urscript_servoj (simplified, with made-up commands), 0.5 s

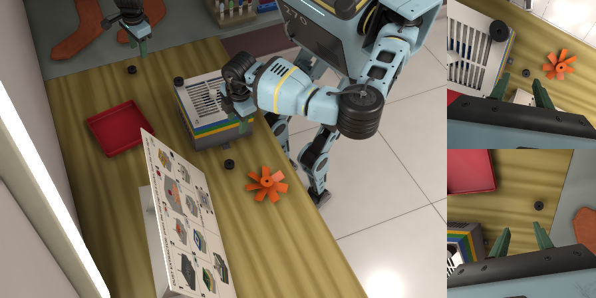R joints 112 61 -89 103 88 -89 42, 495 -351 149, 0 -1 -100, -2 -100 1, 48. L joints 119 27 -97 105 92 -84 -111, 462 81 157, 0 -1 -100, 16 99 -1, 48. Torso joints 423. Base. Camera 1068 719 1240, -39 -44 -81, -76 65 0
right: servoj([1.9540, 1.0683, -1.5598, 1.7892, 1.5334, -1.5518, 0.7366])
right: rq_move(145)
left: servoj([2.0790, 0.4678, -1.6917, 1.8341, 1.6119, -1.4590, -1.9396])
left: rq_move(145)
set_torso([0.423])
set_base([0.000, 0.000, 0.0000])

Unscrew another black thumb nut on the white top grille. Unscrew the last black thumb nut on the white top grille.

right: servoj([1.9596, 0.8512, -1.5245, 1.8790, 1.5414, -1.5965, 1.8293])
left: servoj([2.0889, 0.3961, -1.6465, 2.0369, 1.6200, -1.4888, -2.4343])
set_base([0.000, 0.000, -0.0001])
